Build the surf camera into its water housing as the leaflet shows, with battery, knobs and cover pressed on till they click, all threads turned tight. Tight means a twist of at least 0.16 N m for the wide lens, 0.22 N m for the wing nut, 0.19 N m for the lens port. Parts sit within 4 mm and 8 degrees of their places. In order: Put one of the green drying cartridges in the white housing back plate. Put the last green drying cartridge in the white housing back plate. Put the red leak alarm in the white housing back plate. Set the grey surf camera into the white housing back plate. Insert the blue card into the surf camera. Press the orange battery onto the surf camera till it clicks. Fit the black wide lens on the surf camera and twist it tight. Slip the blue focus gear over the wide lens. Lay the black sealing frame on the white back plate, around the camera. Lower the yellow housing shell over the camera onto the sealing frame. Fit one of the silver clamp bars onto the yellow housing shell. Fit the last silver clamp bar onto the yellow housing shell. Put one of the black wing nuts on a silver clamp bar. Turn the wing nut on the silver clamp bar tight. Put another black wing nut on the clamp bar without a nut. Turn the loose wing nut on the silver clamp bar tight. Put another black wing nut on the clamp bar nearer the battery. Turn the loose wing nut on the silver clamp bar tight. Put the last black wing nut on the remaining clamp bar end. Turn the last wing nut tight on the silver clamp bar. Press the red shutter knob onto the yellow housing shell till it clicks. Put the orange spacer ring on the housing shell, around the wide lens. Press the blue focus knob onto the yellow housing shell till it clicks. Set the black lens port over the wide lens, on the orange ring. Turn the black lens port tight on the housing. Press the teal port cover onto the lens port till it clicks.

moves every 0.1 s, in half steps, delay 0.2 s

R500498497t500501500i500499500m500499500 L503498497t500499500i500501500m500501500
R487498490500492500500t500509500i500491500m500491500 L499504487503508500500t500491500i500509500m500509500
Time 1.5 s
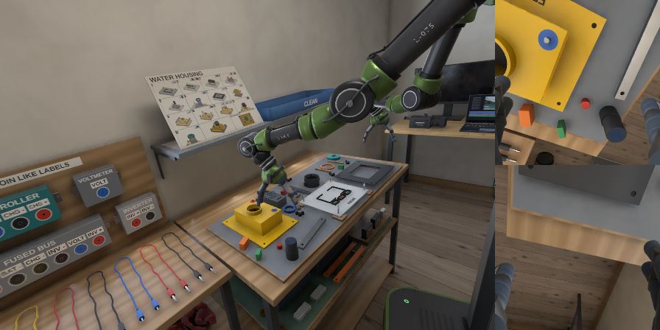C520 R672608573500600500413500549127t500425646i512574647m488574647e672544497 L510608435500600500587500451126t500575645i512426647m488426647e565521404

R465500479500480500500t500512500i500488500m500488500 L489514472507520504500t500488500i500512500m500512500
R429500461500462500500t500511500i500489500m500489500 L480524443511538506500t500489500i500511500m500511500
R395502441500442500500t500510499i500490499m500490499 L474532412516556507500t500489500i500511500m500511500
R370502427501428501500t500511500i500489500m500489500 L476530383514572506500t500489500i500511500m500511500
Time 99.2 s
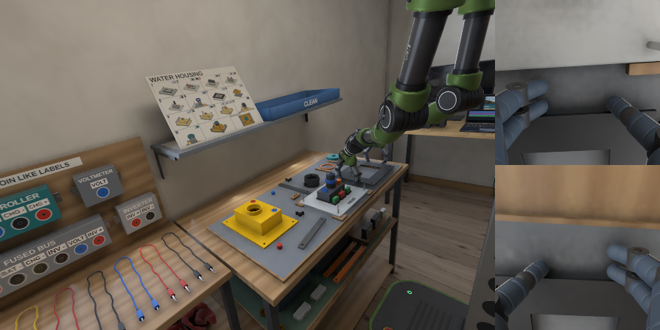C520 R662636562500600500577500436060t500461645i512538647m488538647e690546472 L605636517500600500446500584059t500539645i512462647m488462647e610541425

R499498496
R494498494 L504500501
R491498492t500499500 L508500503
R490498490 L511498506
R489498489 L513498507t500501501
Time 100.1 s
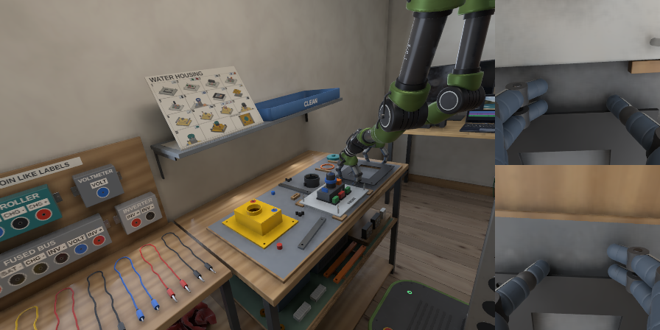C520 R662636561501600501576500435059t500463645i512538647m488539647e690546471 L606637517499600499445500583059t500539646i512462647m488462647e610541426

Rt500496501
Rm500498500
Rt500495500 Lt500502500
hold
Rt500495500
Rt500495500m500497500
R490490487t500494500 L511486508
R489472486m500497499 L511468508
R487446484t500494499 L508442506t500502499
R483420480 L506412503
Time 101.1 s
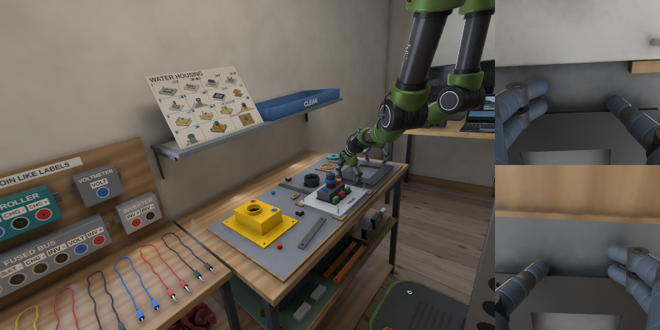C520 R661635561501600501576500435060t500461646i512538647m488538647e690546471 L606636517499600499445500583060t500539646i512462647m488462647e610541426

R480402475 L503394497
R477392472497498503500t500495500 L500382494
R476388470 L497378494
R473386470 L496376493503504500500
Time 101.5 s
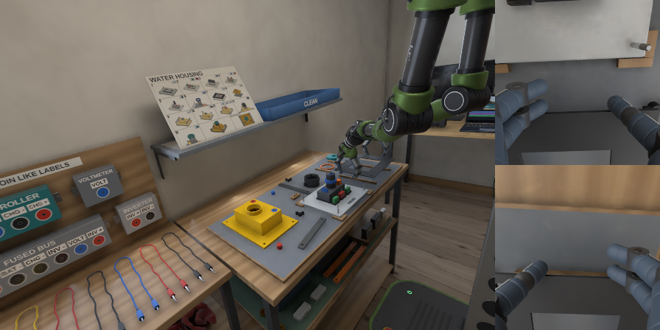C520 R660621560501600501576500435060t500461645i512538647m488538646e691546465 L605622516499600499444500583060t500539645i512462647m488462647e609543418

R473394470497498503500 L496384493t500501501m500499500
R474406475t500495501m500499500 L497398494
R479430476 L503422497
R483458480 L507450501
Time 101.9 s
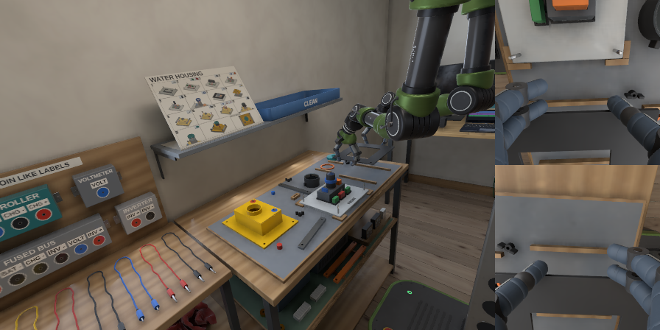C520 R658604557500600501576501435060t500461645i512538647m488538646e692546461 L602605513498600499444500583060t500539645i512462647m488462647e609544413

R487480484
Rm500499501 Lt500502500
hold
hold
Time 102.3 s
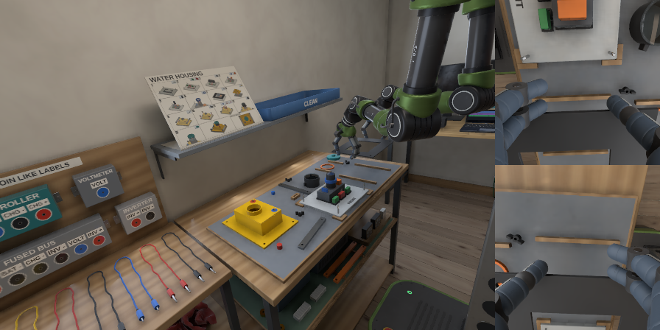C520 R657599557500600501576501435060t500461646i512538647m488538646e692545461 L601599512498600499444500583060t500539646i512462647m488462647e608544412

hold
B500506500
B500517500
Rm500499499 B500531500
B500542500
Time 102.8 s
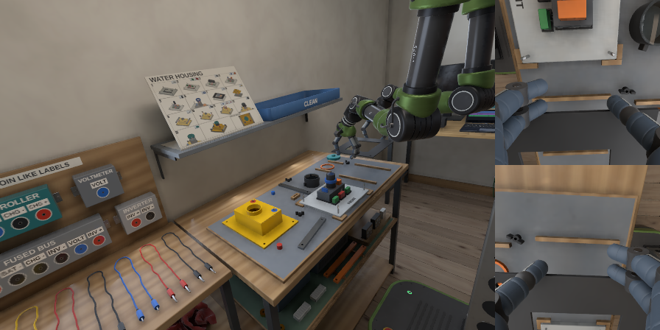C520 R656599556500600501576501435060t500461646i512538647m488538647e690545459 L601599512498600499444500583060t500539646i512462647m488462647e606544410

B500552500
Rt500495500 B500560499
B500565499
B501566499
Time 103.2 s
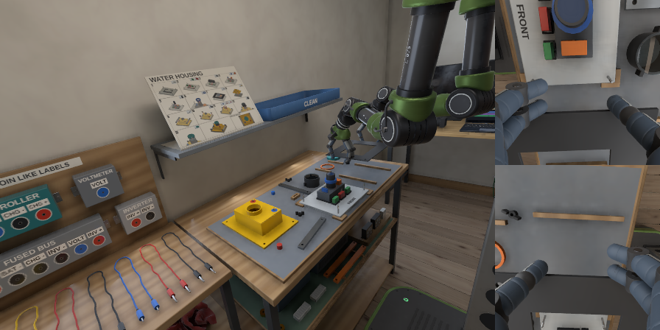C520 R642599543500600501576501435060t500461646i512538647m488538646e675545445 L586599499498600499444500583060t500539646i512462647m488462647e591545396

B501565500
B500562500
B500557500
B500549500
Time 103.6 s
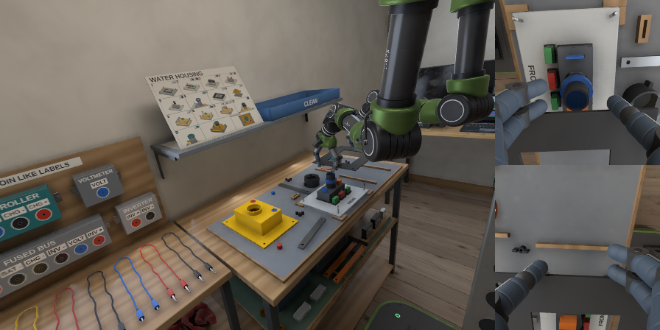C520 R621599525500600501576501435060t500461646i512538647m488538646e654545427 L565599481498600499445500583060t500539646i512462647m488462647e570544378

B500539500
B500527500
B500515500
hold
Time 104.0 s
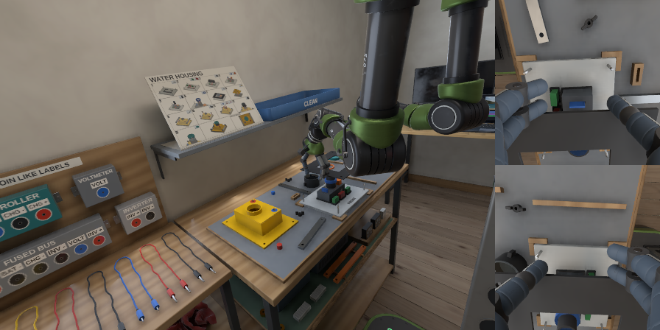C520 R606598511501600502576501435060t500461646i512538647m488538646e641545416 L550599467498600499445500583060t500539646i512462647m488462647e557544367

hold
R494502492
Rm500499500
hold
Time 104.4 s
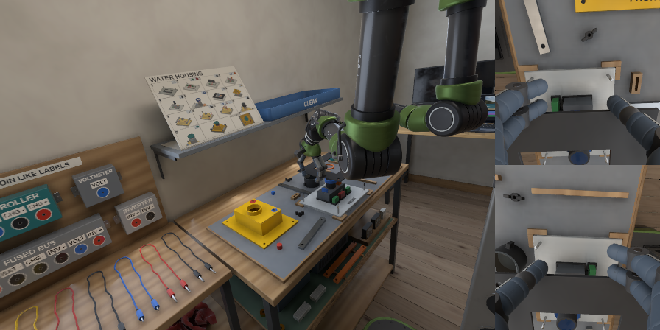C520 R605599511500600501576501435060t500461646i512538647m488538646e641545415 L550599467498600499445500583060t500539646i512462647m488462647e557544366

Rt500495499 Lt500502499
hold
hold
hold
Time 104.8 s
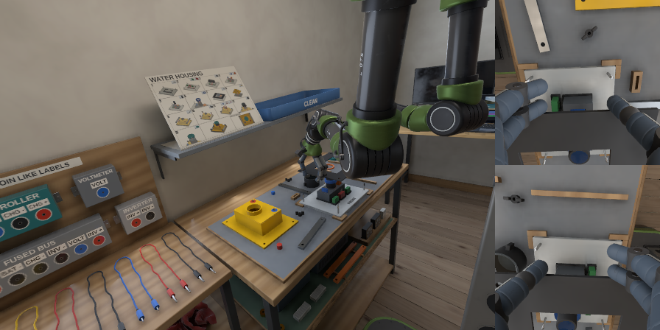C520 R605599511500600501576501435060t500461645i512538647m488538646e641545415 L549599466498600499445500583060t500539645i512462647m488462647e556544366

R486526486 L511518506
R482550482t500494501 L506542503t500502501
R480574480497496503500 L503568500
R483584483 L506578503t500502501
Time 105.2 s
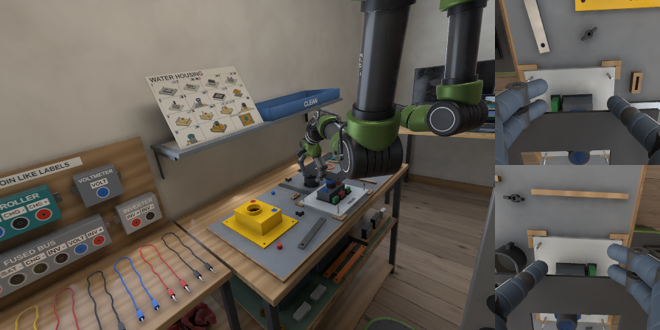C520 R605600511500600501576501435060t500461645i512538647m488538646e641545415 L549601466498600499445500583060t500539645i512462647m488462647e556545366

R486590486 L508584506
R487590487 L511584508
R490588487 L513582510
R490578487 L514572508
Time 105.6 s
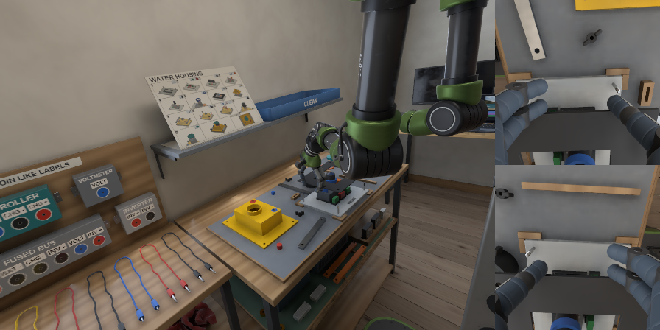C520 R604613510500600501576500436061t500461645i512538647m488538647e640546416 L548614465498600499445500583060t500539646i512462647m488462647e556544367

R490556487 L514548508
hold
L513504510
Rt500495501
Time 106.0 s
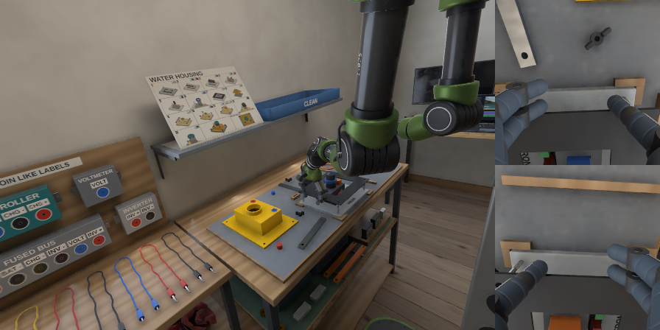C520 R604625510500600501577500436061t500461645i512538647m488538647e640546418 L548625465498600498444500583060t500539646i512462647m488462647e556544369

hold
Rm500499501
R490502487t500495500 L511494511
R491506486497500503500 L510496513
R491508486m500498500 L509500514
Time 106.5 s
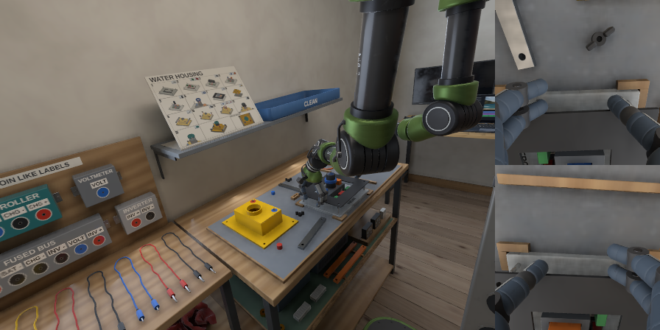C520 R604626510500600501577501436060t500461646i512538647m488538647e640546418 L548626465498600499444500583060t500540646i512462647m488462647e556544369

R491512486 L510504513
R490512487t500495499m500498499 L510506513t500501499
R490514487 L511506511
R490514487 L511506511
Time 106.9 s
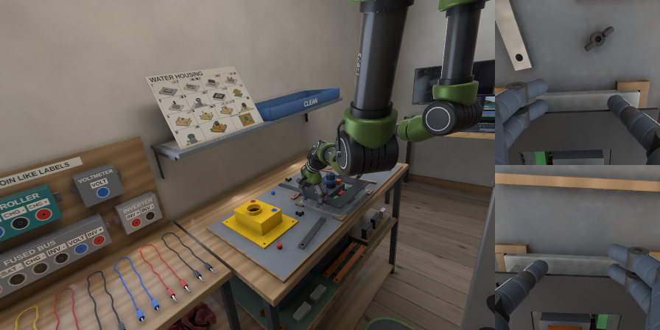C520 R604627510500600501576501435060t500461646i512538647m488538647e640546418 L548628466498600499445500583060t500539646i512462647m488462647e556544370

R490514487t500494500 L511506511m500499500
R490514487 L511506511
R490514487 L511508511t500502501
R490512487
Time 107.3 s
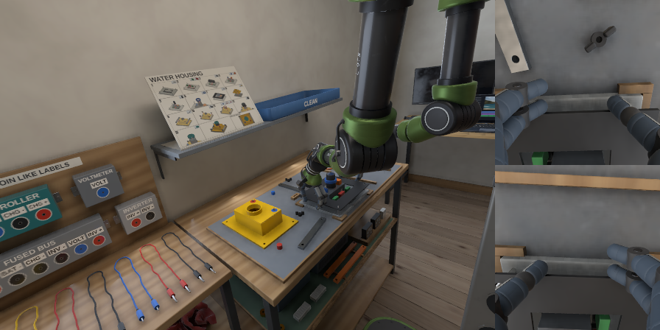C520 R604630510500600501576501435060t500461645i512538647m488538647e640546419 L548630466498600499445500583060t500539645i512462647m488462647e556544371

R490508487 L513500510
hold
Lt500501500
hold
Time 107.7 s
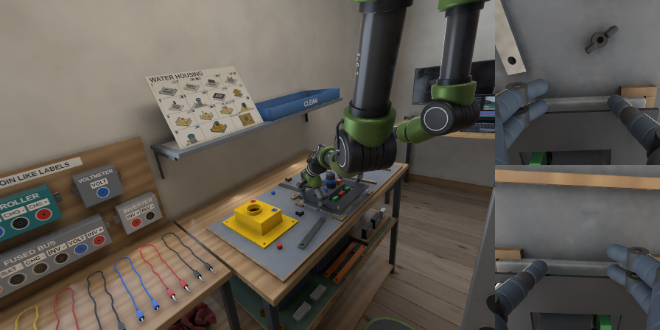C520 R604631510500600501576501435060t500461645i512538647m488538647e639546420 L548631466498600499445500583060t500539646i512462647m488462647e556543371

hold
R490508487 L511500511
R490514487 L511508511
R490520487 L511512511
R490520487 L513514513
R491518489t500495501 L513512513
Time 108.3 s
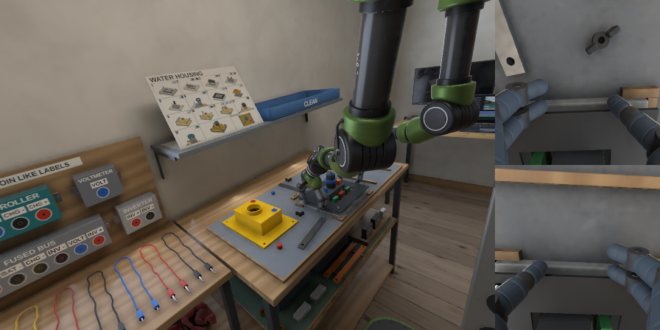C520 R604633510500600501576501435060t500461645i512538647m488538647e639546420 L548633465498600499445500583060t500539646i512462647m488462647e556543372

R491514489 L513508513
R490510487m500499500
Rm500499499
Rt500495500
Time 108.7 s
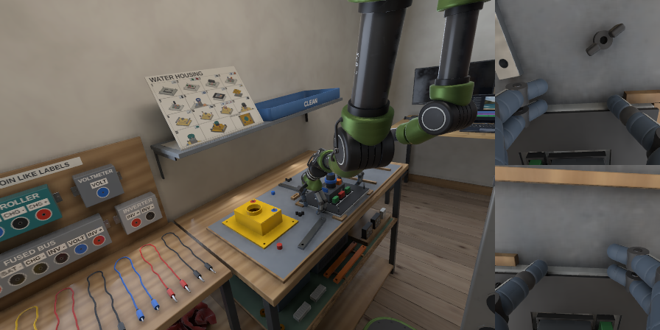C520 R604635510499600501576501435061t500461646i512538647m488538647e639546421 L548635466498600499445500583060t500539645i512462647m488462647e556543374

hold
Rm500499500
R491504486 Lt500502500
L507496507
L499494499
L492494494
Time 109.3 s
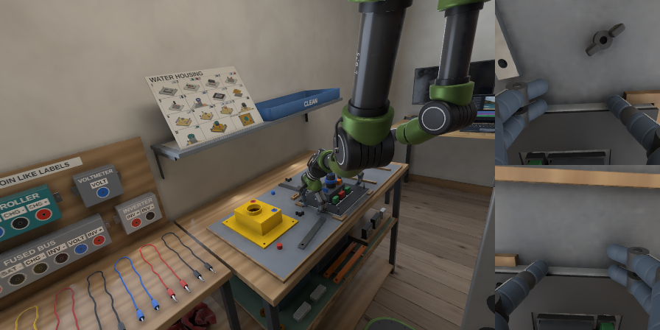C520 R604635510499600501576501435060t500461646i512538647m488538646e639546421 L548636466498600499445500583060t500539645i512462647m488462647e556543374

Rm500498501 L493494493501504499500
Rt500495500 L494492494500504500500
Rm500499501 L496490496
L496480496m500501500
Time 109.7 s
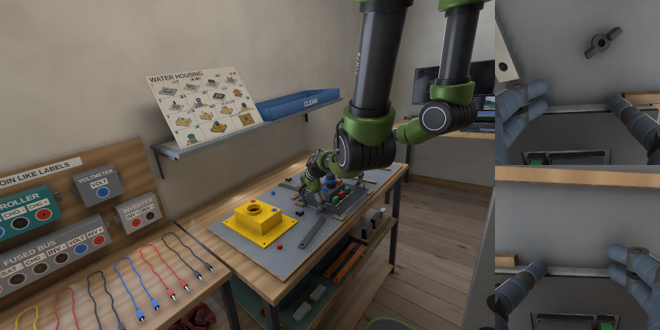C520 R604635510499600501576501435061t500460646i512538647m488538646e639546421 L547635465499600500446500584061t500540645i512462647m488462647e556543372

L497466497
L499462496t500499500
hold
Rt500496500
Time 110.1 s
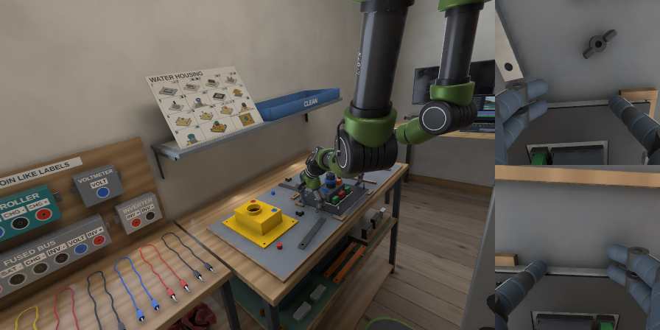C520 R604635510499600501576501435061t500460646i512538647m488538647e639546421 L547631465499600500446500584061t500540645i512462647m488462647e556544370

L499494496
Rt500497500
Rm500500501
R494502489m500500501 L496498496500498500500t500504500i500495500m500495500
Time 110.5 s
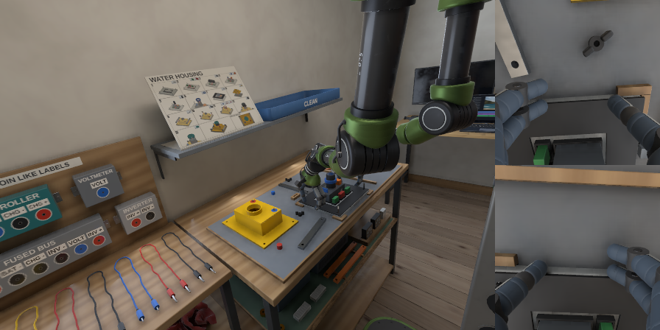C520 R604635510499600501576501435061t500460646i512538647m488538647e639546421 L547629465499600500447500585060t500540645i512462647m488462647e556544369

R501500496m500500501 L477488494501484499500t500512500i500487500m500487500
R508498503m500500499 L453474490501468499500t500520500i500479500m500479500
R510498504 L417454485501442499500t500518500i500482500m500482500
R508498506t500498500 L387438480500422500500
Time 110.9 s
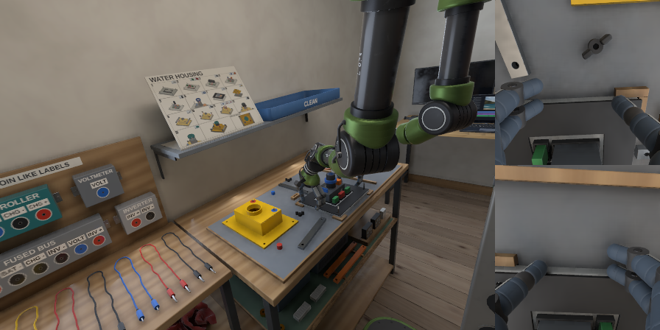C520 R604635510499600500576501436062t500459645i512538647m488537647e639546421 L544628464499600500441500581083t500551646i512451647m488451647e556544368

R506494503m500501500 L364428478500406500500
R503486503501500499500t500502500 L353430475500396500500
R501472501t500503500 L346442473500392500500
R500456503501496499500 L342458472500388500500m500499500
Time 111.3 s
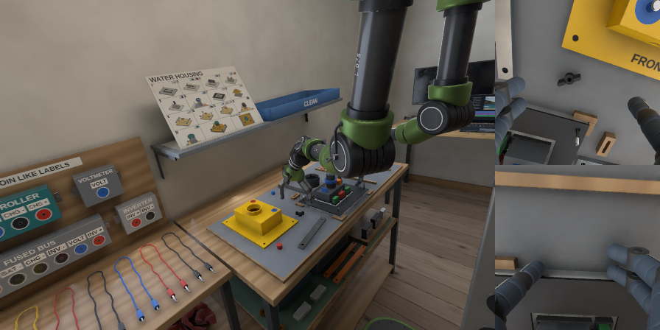C520 R605635511499600500577501436063t500458646i512538647m488538646e639546422 L525618461500600500411500545104t500561646i512440647m488440647e553544370

R494442517500478500500 L342476472499390501500
R492436534500458500500 L349488473499394501500
R487438555500436500500 L370494478499410501500
R486444565500424500500 L398496480499428501500
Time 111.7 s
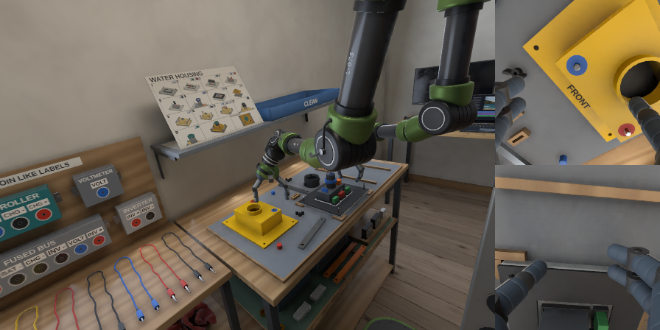C520 R604627513499600500582501443061t500460646i512538647m488538646e639546423 L500613457501600500401501487105t500562646i512440647m488439647e545541379

R486456562500428500500 L436498487499454501500
R490464550499442501500
R494478528499464501500
hold
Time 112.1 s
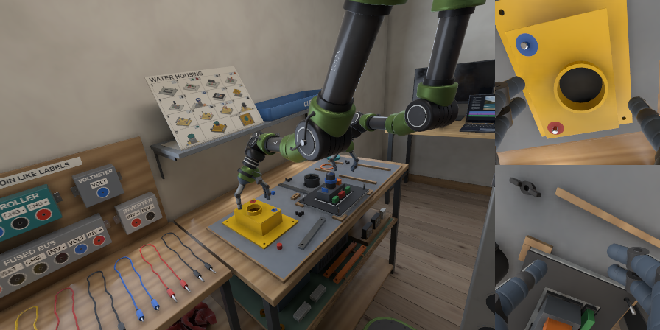C520 R602620523500600500598500478061t500460646i512538647m488538646e636545436 L487613455501600500410501456105t500562646i512440647m488439647e539537386

R499494501
hold
hold
hold
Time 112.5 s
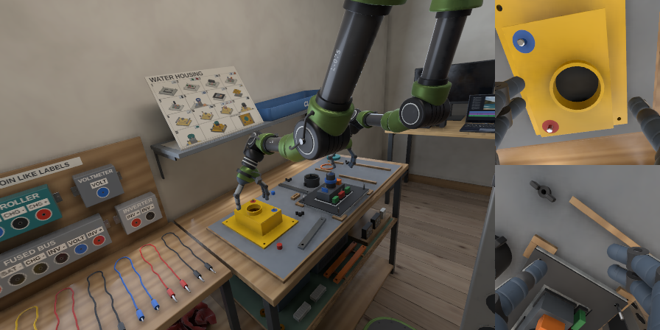C520 R602618525499600499599501486061t500460646i512538647m488538646e635544439 L487613455500600500411500455105t500562646i512440647m488439647e538537386

hold
L500508497t500496500i500503500m500503500
L501518496i500504500m500504500
L501528496t500496500i500504500m500504500
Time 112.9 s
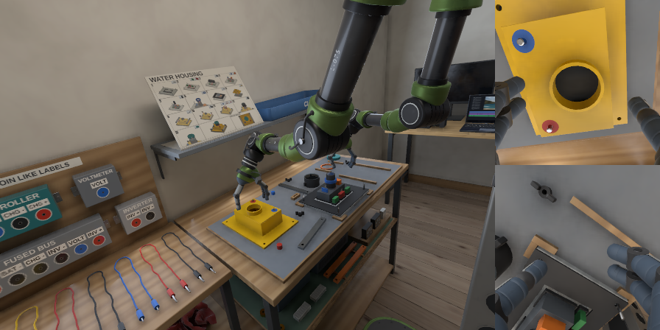C520 R602618525499600499599501486061t500460646i512538647m488538646e635544439 L487613455500600500411500455104t500561646i512440647m488440647e538537387

L500532497t500496500i500504500m500504500
L500530497501502501500t500495500i500504500m500504500
L500524497i500504500m500504500
L500516497t500495500i500504500m500504500
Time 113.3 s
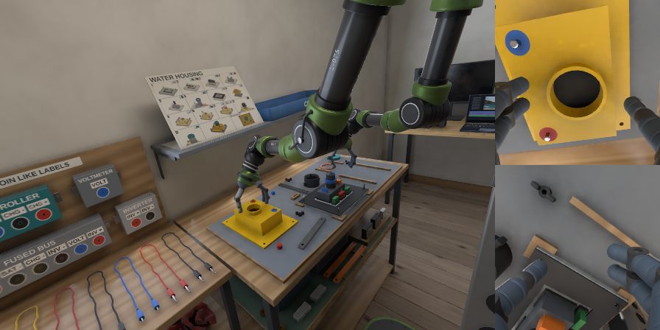C520 R602618525499600499599501486061t500460646i512538647m488538646e635544439 L487618455500600500411500455093t500555646i512445647m488445647e538536388

Lt500495500i500504500m500504500
Lt500495500i500505500m500505500
Lt500495500i500505500m500505500
Lt500495500i500505500m500505500
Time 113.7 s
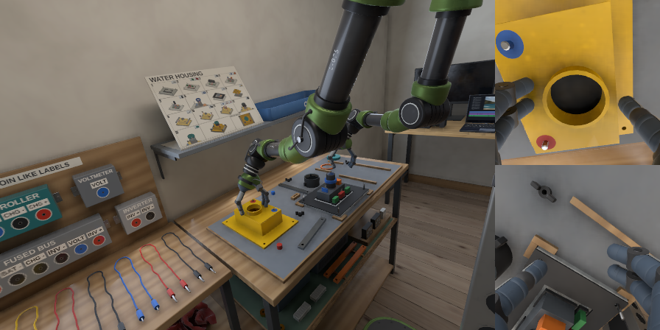C520 R602618525499600499599501486061t500460646i512538647m488538646e635544439 L487620455500600500410500456083t500550646i512450647m488449647e538536388

Lt500495500i500505500m500505500
Lt500495500i500505500m500505500
Lt500495500i500505500m500505500
Lt500495500i500505500m500505500
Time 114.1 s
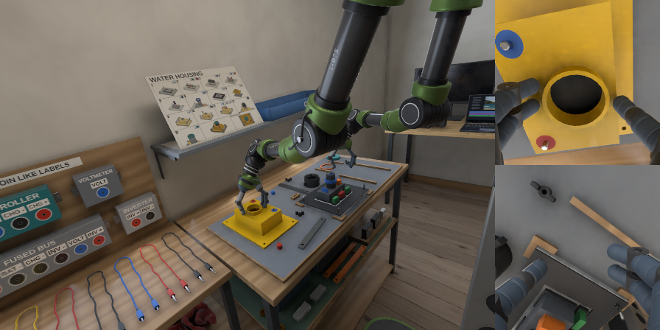C520 R602618525499600499599501486061t500460646i512538647m488538646e635544439 L487620455500600500410500456071t500544646i512456647m488455647e538536388

Lt500495500i500505500m500505500
Lt500495500i500505500m500505500
Lt500495500i500505500m500505500
Lt500493499i500505499m500505499
Lt500476494i500518497m500518497
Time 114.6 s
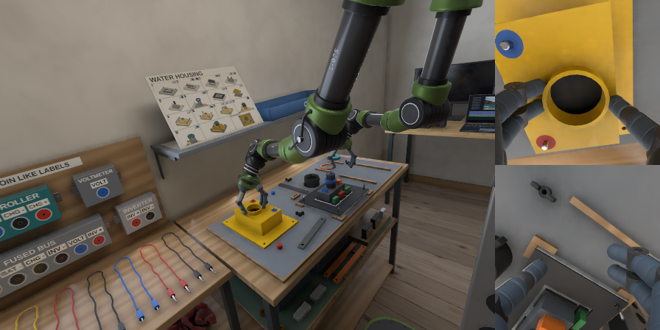C520 R602618525499600499599501486061t500460646i512538647m488538646e635544439 L487620455500600500410500456058t500537645i512462647m488461646e538536388

Lt500462486i500530493m500530493
Lt500458482i500534490m500534490
Lt500458482i500535490m500536490
hold
Lt500459483
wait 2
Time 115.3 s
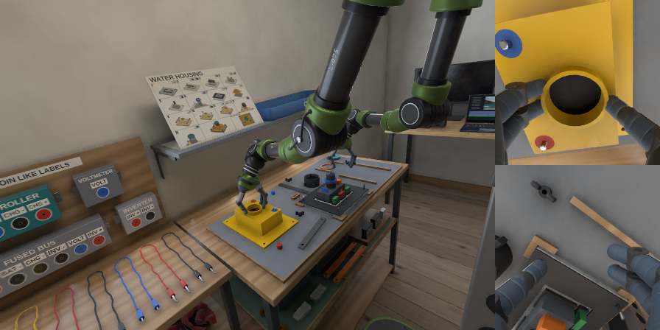C520 R602618525499600499599501486061t500460646i512538647m488538646e635544439 L486620455500600500410500456056t500535644i512462646m488462646e538536388

hold
L501496499
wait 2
Rt500492500i500509500m500509500 L501488499
Rt500483500i500517500m500517500 L506478500
Rt500477500i500524500m500523500 L523456506499510501500
L544434515500520500500
Ri500510499 L575416527500538500500
L600406535500550500500
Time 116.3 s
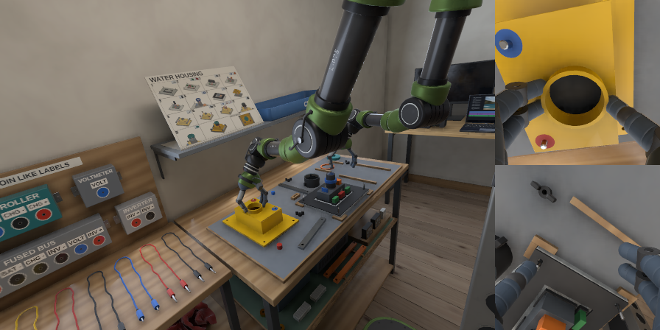C520 R601618525499600499599501486099t500442646i512557647m488557647e635544439 L488616455500600500409500458056t500535644i512462646m488461646e540537386

L617404541500560500500
L625404545501562499500
L626406546500564497500
L629408546500564497500
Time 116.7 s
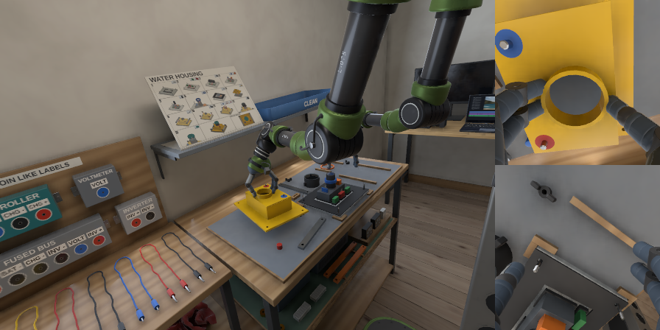C520 R602618525499600499599501486110t500436646i512563646m488562647e635544439 L504602461499600500401499484056t500535644i512462646m488461646e547540381

L632416546500566497500
L636426548501568499500
L642446551501572499500
L647466553500574497500
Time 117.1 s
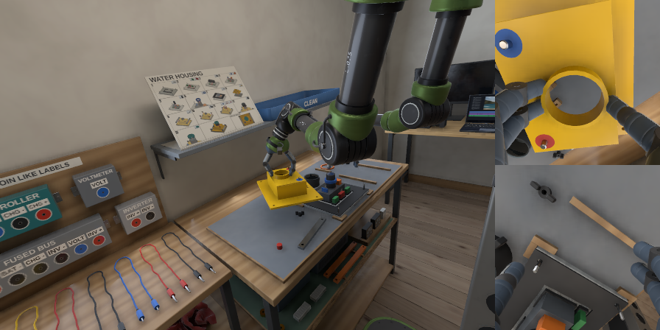C520 R602618525499600499599501486110t500436646i512563646m488562647e635544439 L524588470500600500402500520056t500535644i512462646m488461646e553541381

L650486553500576497500
L651496555500578497500
L650502553500578497500
L646506552500574497500
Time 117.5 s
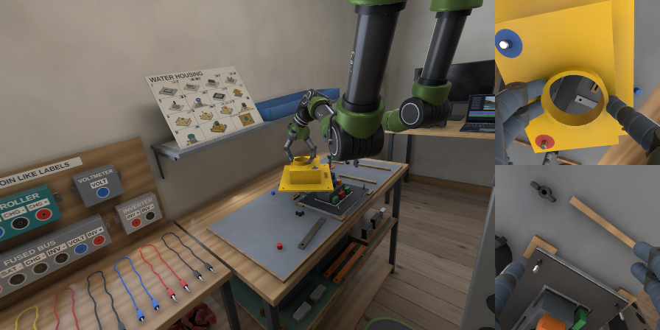C520 R602618525499600499599501486110t500436646i512563646m488562647e635544439 L547584479500600499418500557056t500535644i512462646m488461646e558540384

L625516545500562497500
L599530534501550499500
L559548520501530499500
L528562508503516497500
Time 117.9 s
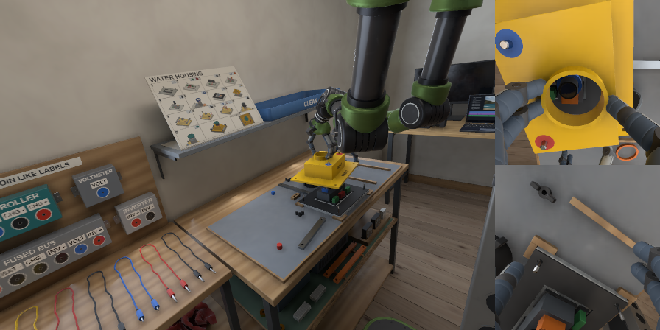C520 R602618525499600499599501486110t500436646i512563646m488562647e635544439 L570586488500600499447501585056t500535644i512462646m488461646e564537389

L508572500i500536489m500536489
L501574496
L500570497
Rt500498499 L500562497
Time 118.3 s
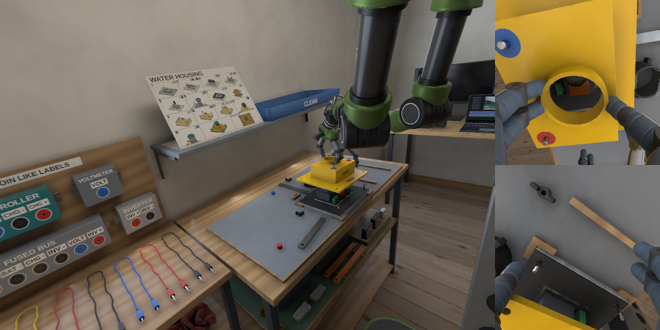C520 R602618525499600499599501485109t500437646i512563646m488562647e635544439 L575596490500600499455501589056t500535644i512462646m488461647e564537390

Rt500495498 L501544499t500461485i500538489m500537489
Rt500492498
Rt500490497 Lt500462484i500538489m500538490
Rt500488497
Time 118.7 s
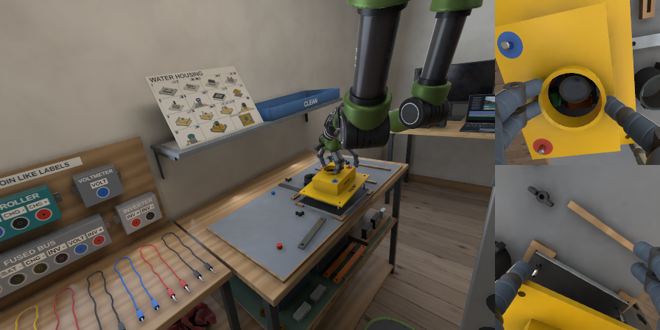C520 R602619526501600500599499484103t500443647i512563646m488562647e635544440 L575605489501600500455500589056t500532643i512459647m488459646e564537389

Rt500488497
Rt500487497
R500488500t500487496 L501506499
R510488513t500487496 L501502499
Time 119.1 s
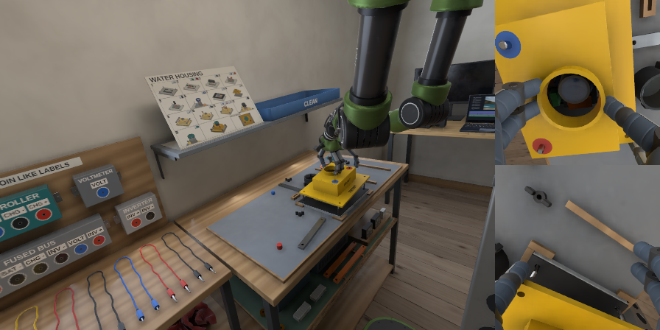C520 R602619526502600500599498483106t500440647i512563646m488562647e635544440 L575605489501600500455500589056t500531643i512458647m488458646e564537390

R518482527t500487496 L503500497
R526468537t500488496 L503500497
R524446535t500493497 L501500496
R517420520t500505501 L500492500497502500500
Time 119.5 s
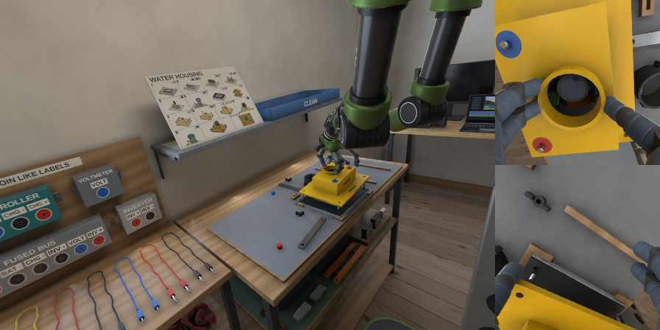C520 R604617529500600499599499485118t500428643i512563646m488562647e635544443 L575605489501600500455500589056t500532643i512459647m488459646e564537390

R507406507t500508503
R503408497t500508503
R501430496
R501458496 L499494496
